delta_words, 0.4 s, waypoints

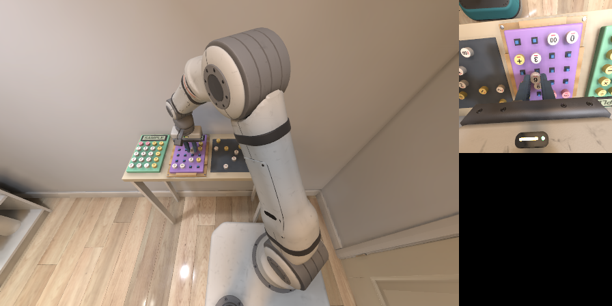R -165 561 458, 0 100 1, -100 0 -1, 19. Camera 628, 0 79 62, 100 0 0

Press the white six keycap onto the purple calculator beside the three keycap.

R left 5 down 4 near 2 ccw 4 close 10
